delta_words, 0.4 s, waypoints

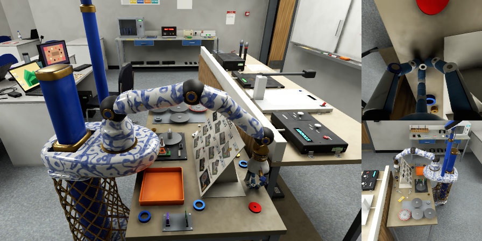R 324 697 702, 1 100 -1, -80 1 60, 14, tips 0 -12 147, 14 8 147, -14 8 147. Base. Camera 1512, 0 47 88, 100 0 0

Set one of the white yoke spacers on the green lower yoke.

R up 17 tipaway 0 close 14t500508495i490494494m510494494 B500500500
